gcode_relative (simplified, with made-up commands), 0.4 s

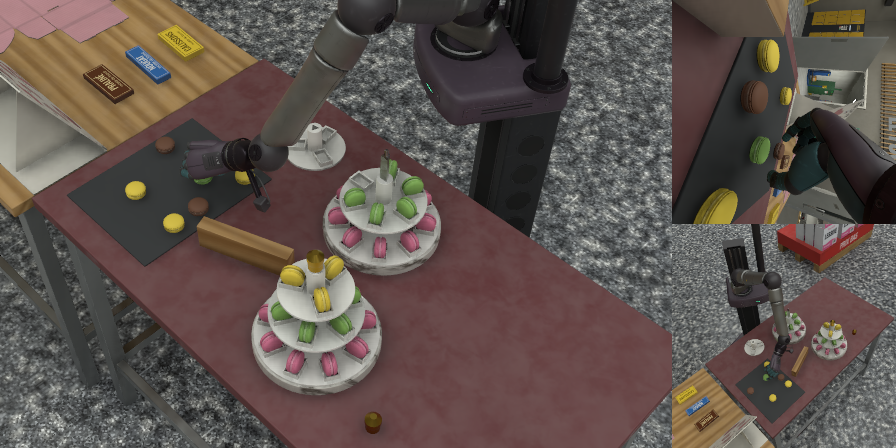R 634 59 54, 7 -76 -64, 100 9 0, 31, tips 15 15 125, 14 79 125, 7 43 74, -10 40 66, -21 39 60. Base. Camera 664 1455 1439, -15 -64 -75, -98 22 1

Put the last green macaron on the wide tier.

G91 G1 X0.1 Y0.0 Z-27.7 A0.0 B0.0 C0.0 S31.2
